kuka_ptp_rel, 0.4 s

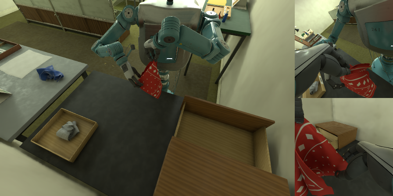R joints 42 45 -34 126 62 -67 56, 442 -93 227, -14 60 -79, 97 24 0, 35, tips 16 20 124, 21 71 125, 4 70 126. L joints 94 8 -60 78 114 -98 -36, 393 -30 362, -15 8 -99, 47 88 0, 0, tips 14 -34 126, 21 -46 124, 5 -50 126. Torso joints 322. Base. Camera 958 58 781, -59 -13 -80, -21 98 0

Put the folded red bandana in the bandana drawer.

R: GRIP(21.0)
R: SET_thumb({thumb_x 0.1, thumb_y 4.5, thumb_z 0.1})
R: SET_index({index_x 0.0, index_y -6.2, index_z 0.0})
R: SET_middle({middle_x 0.0, middle_y -7.2, middle_z 0.1})
